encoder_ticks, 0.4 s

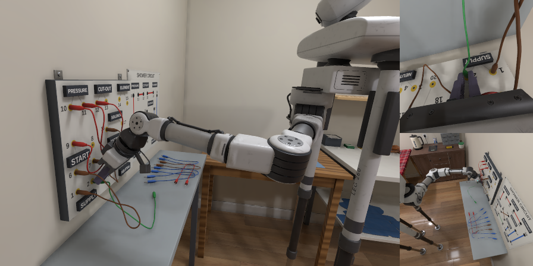R joints -65 82 84 90 -69 -60 -20, 900 174 943, 62 -7 -78, 13 99 1, 11. Torso joints 650. Base. Camera 616 773 1247, 0 -97 -24, -100 -1 6
1311,2982,3003,3077,1260,1367,1818,11,650,0,0,2048

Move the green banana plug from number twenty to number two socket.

1331,2978,3000,3047,1265,1387,1825,0,651,0,0,2048
